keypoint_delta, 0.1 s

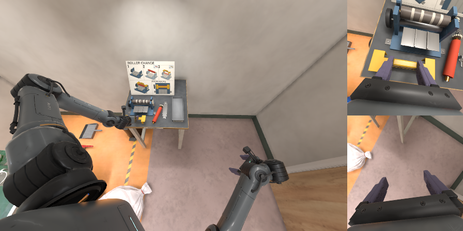R 361 696 119, -17 95 28, 76 -5 64, 94. L -320 782 478, 1 76 65, 100 1 -3, 59. Base. Head 48 58. Camera 854, 0 84 54, 100 0 0

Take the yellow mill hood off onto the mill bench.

R500500500 L500502500491500500509500500 B500500500 E500500
